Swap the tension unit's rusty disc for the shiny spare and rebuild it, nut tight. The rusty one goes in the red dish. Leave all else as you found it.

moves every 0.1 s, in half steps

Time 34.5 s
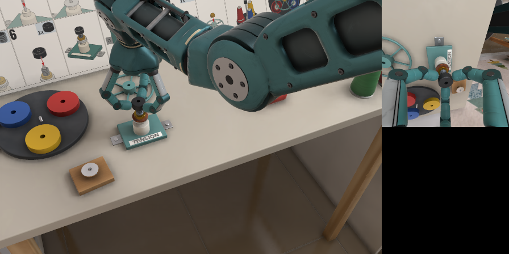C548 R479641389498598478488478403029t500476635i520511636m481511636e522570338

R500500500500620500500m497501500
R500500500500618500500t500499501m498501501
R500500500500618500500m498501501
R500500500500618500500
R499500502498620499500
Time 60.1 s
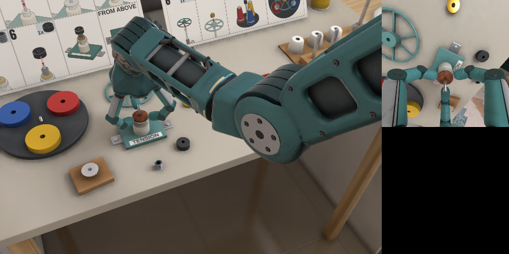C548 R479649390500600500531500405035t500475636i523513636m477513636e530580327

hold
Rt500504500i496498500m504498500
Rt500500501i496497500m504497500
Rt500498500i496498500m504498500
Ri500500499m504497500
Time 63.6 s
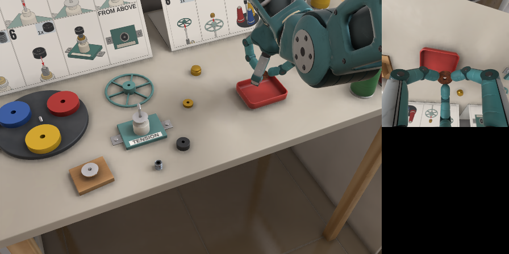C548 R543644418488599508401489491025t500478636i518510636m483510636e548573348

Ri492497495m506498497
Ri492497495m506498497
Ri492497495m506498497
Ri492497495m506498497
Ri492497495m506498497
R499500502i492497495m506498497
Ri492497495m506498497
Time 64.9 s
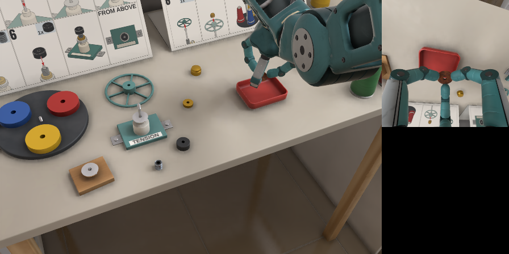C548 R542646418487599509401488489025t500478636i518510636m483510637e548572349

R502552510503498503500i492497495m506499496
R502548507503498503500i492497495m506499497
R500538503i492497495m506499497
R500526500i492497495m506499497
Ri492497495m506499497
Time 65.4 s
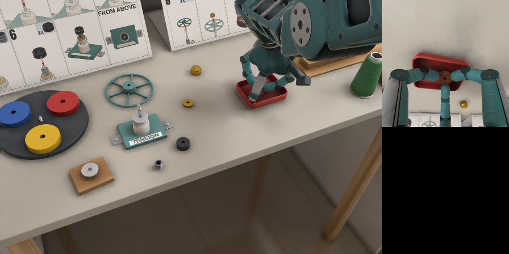C548 R543657420486598511402487488025t500478636i518510636m483510637e547567355

Ri491497495m506499497
Ri491497495m506499497
Ri491498495m506499497
Ri493498496m505499497
Rt500504497i494499497m504500498
Ri494499497m504500498
R500500497i494499497m504500498
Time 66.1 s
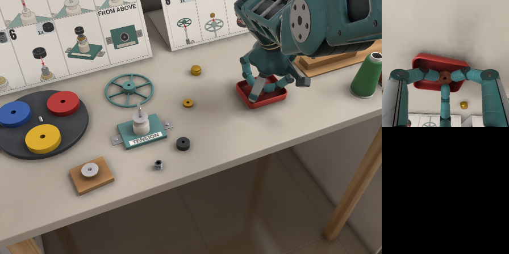C548 R543657420486598511402487488025t500478636i518510636m483510637e547566355

Ri494499497m504500498
Ri493499497m504500498
Ri493499497m504500498
Rt500503498i495499497m503500498
R499500502500498500500t500501499i498500499m501500499
R499498502500496500500t500499500i501500500m499500500
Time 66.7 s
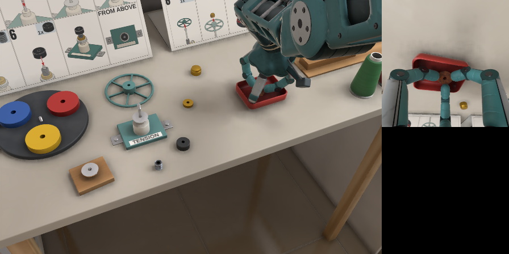C548 R543657420486598511402487487025t500478636i518510636m483510636e547567355

R500498500500494500500t500498500i501501500m499501500
R501500498500494500500t500497500i502501500m498501500
Rt500495500i505503500m494503500
R502498501500496500500t500497500
R502480501
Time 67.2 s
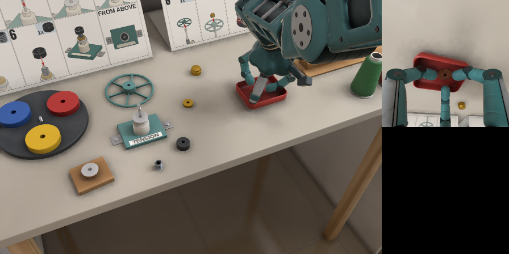C548 R543657420485598510402487483035t500473636i522513636m479512636e548568354

R496460499503496500500
R479450485508486496500
R459450471514474493500
R441452456521460491500
R426456446525450489500
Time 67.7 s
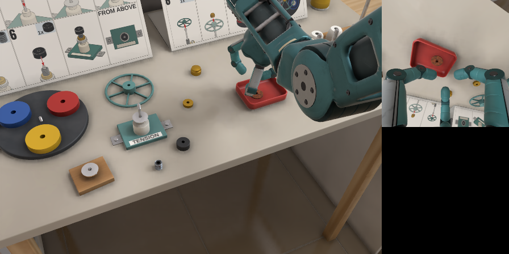C548 R538647416487598515405492470037t500473636i523513636m477513636e547580337

R419460438525444489500
R419462435525442489500
R417464431522440490500
R414466428519442490500
R408472426515440492500
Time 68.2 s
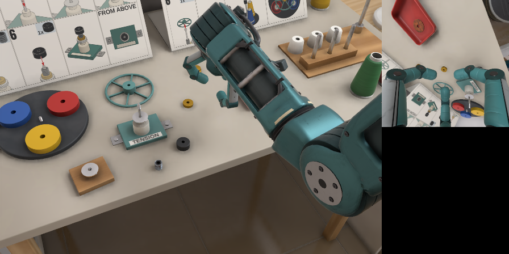C548 R517636400485595529431511428037t500473636i523513636m477513636e549589314

R405480423511440491500
R402490423506440490500
R401498425500442487500
R397510430494442485500
R395520433491442482500
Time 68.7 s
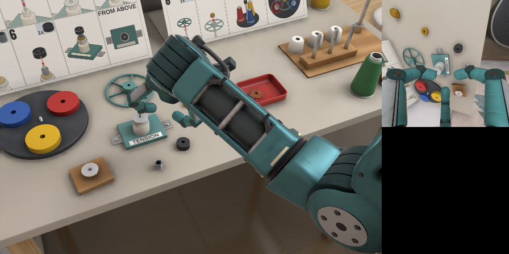C548 R493633380481595525478521405037t500473636i523513636m477513636e548590306

R395530438488442480500
R397536442485444477500
R402542449484448476500
R408544454484452479500
R427538465486462483500
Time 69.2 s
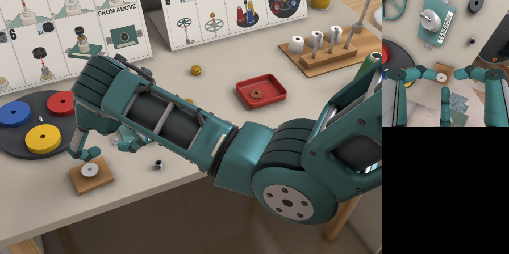C548 R465643364494600506533507406037t500473636i523513636m477513636e532585312

R450530476489474488500
R473518488494486495500
R493508496498494499500
hold
hold
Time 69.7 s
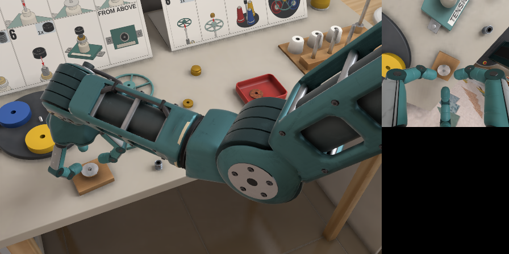C548 R458647360500600501545500411037t500473636i523513636m477513636e524581315

hold
hold
R495514503
R492528504497500500500
R493530502
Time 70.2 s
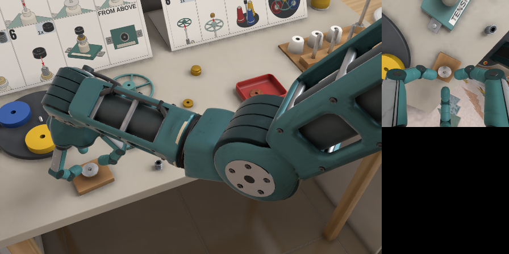C548 R457650361500600500545500411037t500473636i523513636m477513636e523580315

R497526500
R500522500
R500520500
R500512500
hold
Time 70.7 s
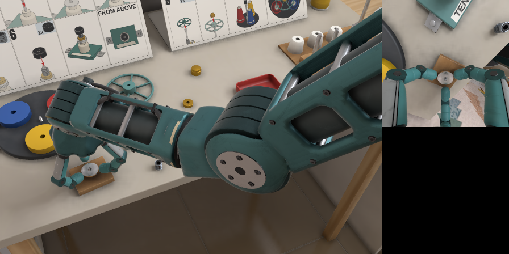C548 R457656361500600499545499411037t500473636i523513636m477513636e521579316

hold
hold
Rt500506500i496498500m504497500
hold
Ri496498500
Rt500503500i496498500m504497500
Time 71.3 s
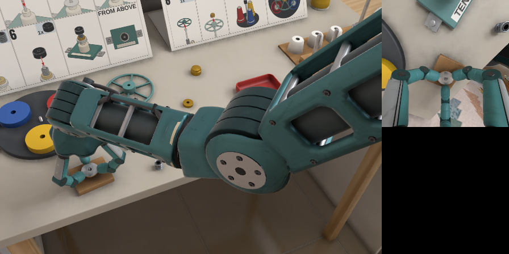C548 R457656361500600499545500411028t500479636i520511636m481511636e521579316

Rt500502500i496498500m504497500
Rt500503500i496498500m504497500
Rt500499499i498499498m502499498
R500502500t500501498i495497496m505497496
Rt500503497i493496495m508496494
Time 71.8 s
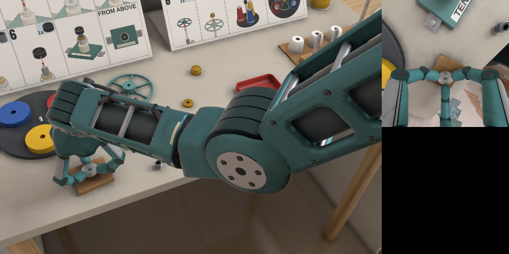C548 R457656361500600499545500411026t500478636i519511636m482510637e521579316

Rm507496495
R500490500
R500472500
R505452507505500504500
R514438517509498511500
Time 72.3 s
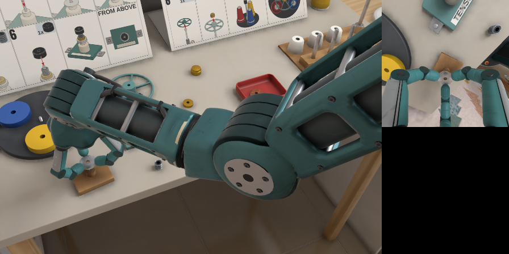C548 R457649362498600502545502411026t500478636i519511636m482510636e523581315

R527430530516500521500
R539422543526504532500
R552426556522514529500
R560440569508522515500
R560464581491524495500
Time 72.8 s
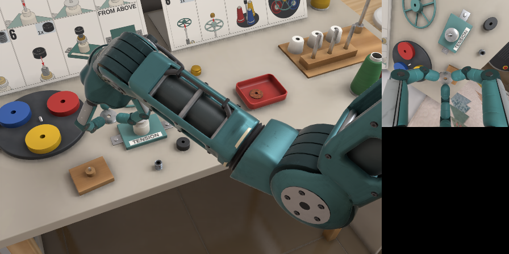C548 R469631375480597516534522408026t500478636i519511636m482510636e539587311

R556490586478516476500
R546508575473508470500
R535518555479502475500
R522520529487498484500
R512518510
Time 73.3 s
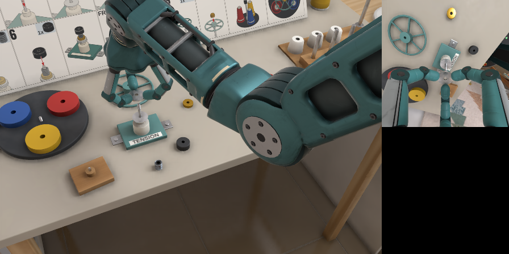C548 R478635390500600499531499405026t500478636i519511636m482510636e531580326

R503516500
R498518499
R498516499i494495495m506496496
Ri494495495m506495496
Ri494495495m506495496
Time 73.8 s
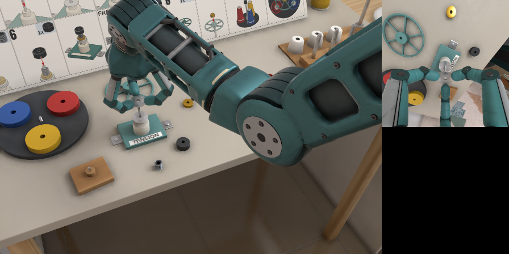C548 R478638389500600499531499405026t500478636i519511636m482510636e531580326

Ri494495496m506495496
Ri494495496m506495496
R500500500i494495496m506495496
Ri494495496m506495496
R500504503i494494496m506495496
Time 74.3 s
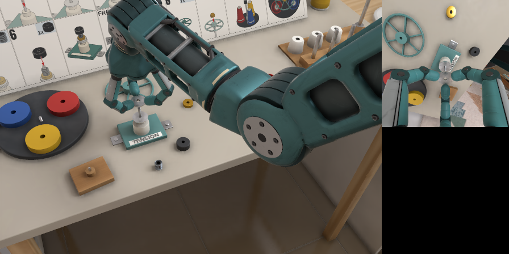C548 R479638389500600500531500405026t500478636i519511636m482510636e531580326

R500506503i494494496m506495496
R500508503i494494496m506495496
R500510500i494494496m506495496
R500514500i494494496m506495496
R500518500i494494496m506495496
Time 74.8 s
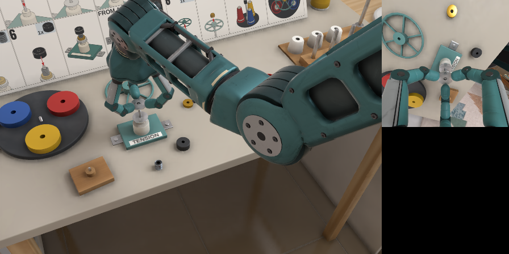C548 R479641390500600499531499405026t500478636i519511636m482510636e531580326

R500528500i494494496m505495496
R500534500i494494496m505495496
R500534500t500505497i494494496m505495496
R500526500i494494496m505495496
R501514498i494494496m505495496
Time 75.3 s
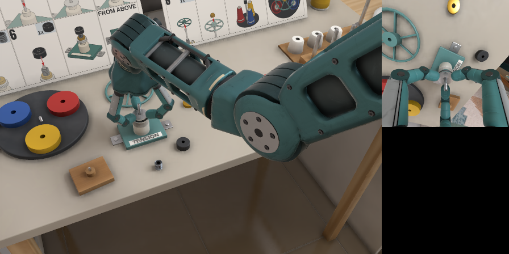C548 R479648390500600499531499405026t500478636i519511636m482510636e530580327

R501506498i494494496m505495496
Ri494494496m505495496
Ri494494496m505495496
Rt500504498i496495497m504496497
R500500500501502498500t500501499i498498499m501499499
R499500502501506498500t500499500i501500500m499500500
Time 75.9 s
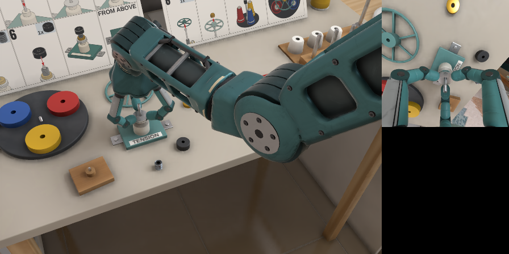C548 R479649390501600500530500405026t500478636i519511636m482510636e530580327

R499500502500506500500t500498500i501501500m499501500
R500500500500506500500t500497500i502501500m498501500
R501500498500506500500t500496500i504502500m495503500
R500496500
R500478500
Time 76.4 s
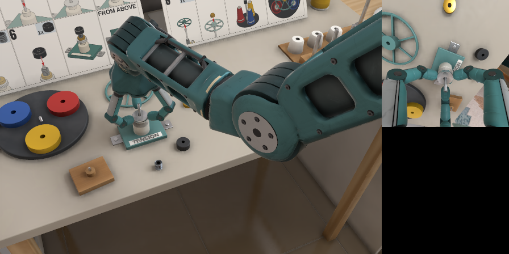C548 R479648390500600500526500403035t500474636i522513636m478513636e529579327

R500456500
R503434503
R511426509500502500500
R537444531500516500500
R563474555500530500500
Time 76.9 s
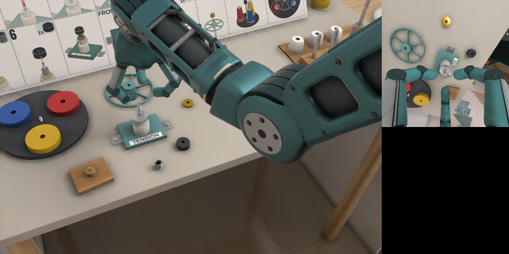C548 R484634394500600500519500402036t500474636i523513636m477513636e531580327

R577492570498538499500
R580502572498538499500
R577524567500534500500
R565548557500530500500
R541572535501518498500
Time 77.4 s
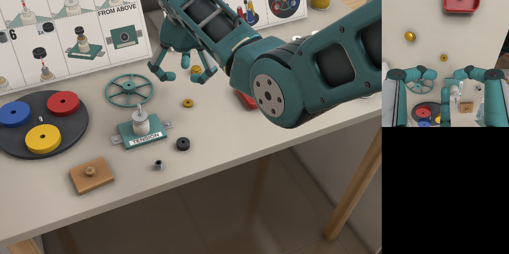C548 R502640410500600499489499401036t500474636i523513636m477513636e535577337

R517582517
R503574503
R498552499
R498528499502498501500
hold
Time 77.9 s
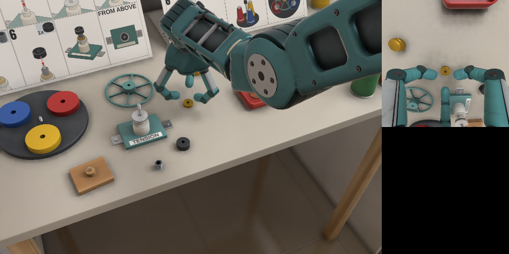C548 R503654412500600500489500401036t500474636i523513636m477513636e533573341

hold
hold
R501512498
R500524500
R500528500
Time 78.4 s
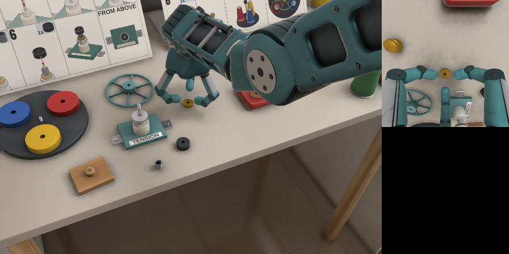C548 R503657411500600500489500401036t500474636i523513636m477513636e533573342

R499524502
R500520500
R500516500
R500510500
R500504500
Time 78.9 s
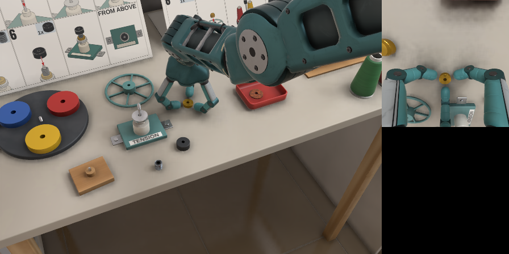C548 R503661411500600500489500401036t500474636i523513636m477513636e531569346

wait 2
Rt500506500i496498500m504498500
hold
Ri496498500m504498500
Rt500503500i496498500m504498500
Rt500502500i496498500m504498500
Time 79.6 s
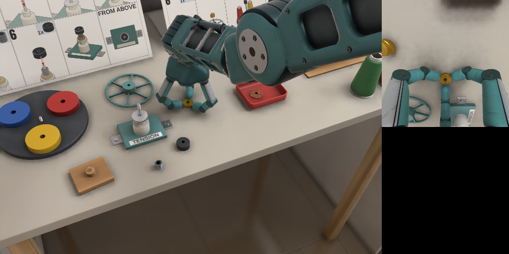C548 R503661411500600500489500401026t500480636i519511636m481511636e531569346

Rt500502500i496498500m504498500
Rt500503500i496497500m504497500
Rt500503500i496498500m504498500
Rt500501500i499500500m504497500
Rt500500499i498499498m502499498
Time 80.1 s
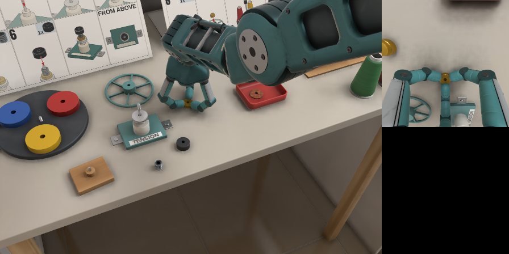C548 R503661411500600500489500401019t500482637i515509637m485509637e531569346

Rt500502498i495497496m504497496
hold
R500492500
R500472500
R500446500
R500426500
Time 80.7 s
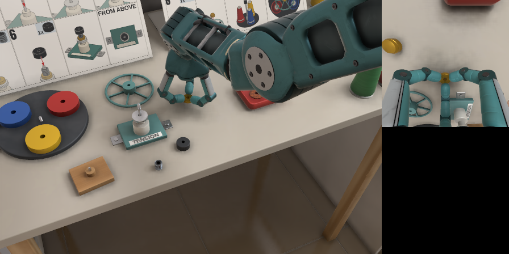C548 R503657412500600500489500401018t500482636i515508636m486508636e533573341

R497414497t500503498i495497497m505497497
R494410495500498500500
R481420482498490499500t500504498i494496496m506496496
R460436464498480499500
R440458447498470499500
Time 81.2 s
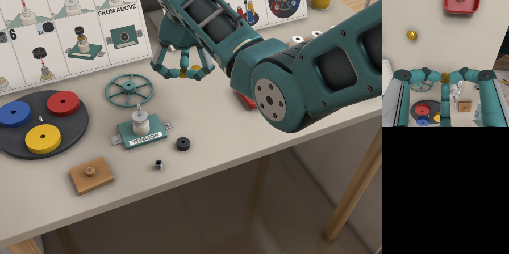C548 R499635408500600500496500400018t500482636i515508636m486508636e535578335

R426480436500464500500t500504497
R424494431500462500500
R425500434500462500500t500502498i496497497m504498497
R440510447499470502500
R462520468499480502500
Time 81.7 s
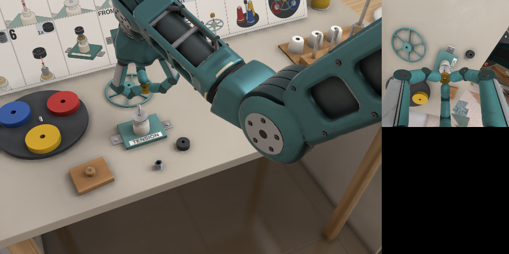C548 R481633391500600501527501404018t500482636i515508636m486508636e531580327

R483526486t500503498i496497497
R495524496
R500516500500500500500
R500508500
R500502500
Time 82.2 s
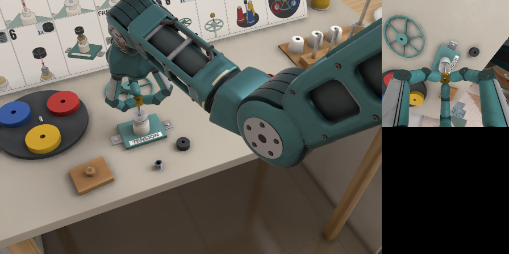C548 R479638389500600500531500405018t500482636i515508636m486508636e531580326

hold
hold
R502502501
R502504501
R502506501
R502508501
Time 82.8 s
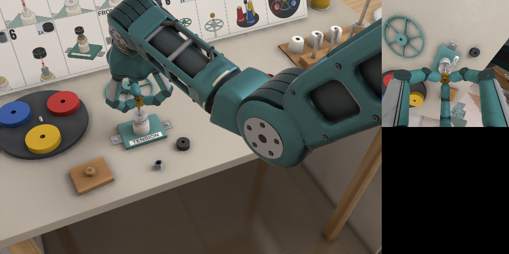C548 R479639390500600500531500405018t500482636i515508636m486508636e531581326

R500514500
R500518500
R500524500
R500530500
R500530500
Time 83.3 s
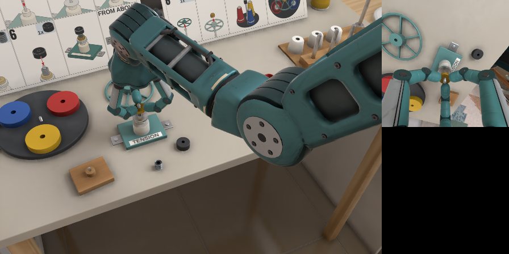C548 R479644390500600500531500405018t500482636i515508636m486508636e531580326

R500522500
R500512500i496496498
R500504500i496496498m503497498
Ri496496498m503497498
R500500500499498502500i496496497m503497498
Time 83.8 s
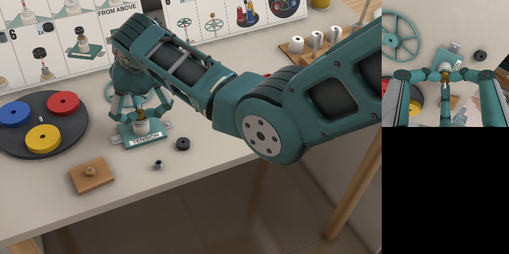C548 R479647390500600500531500405018t500482636i515508636m486508636e530580326

Ri496496497m503497498
R500500500500500500500i496496497m503497498
R500500500i496496497m503497498
Ri496496497m503497498
Rt500502499i497497498m503498498
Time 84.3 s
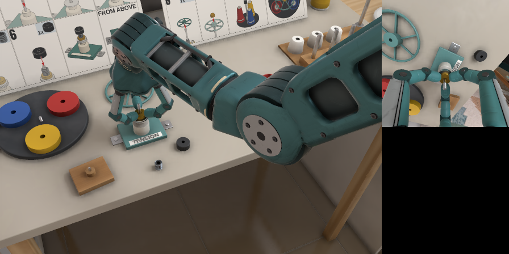C548 R479647390500600500531500405018t500482636i515508636m486508636e531580327

R500500500500502500500t500501499i499499499m501499499
R500500500500504500500t500499500i501500500m499500500
R500500500500506500500t500498500i501501500m499501500
R500500500500506500500t500497500i502501500m498501500
R500500500500506500500t500495500i505503500m495503500
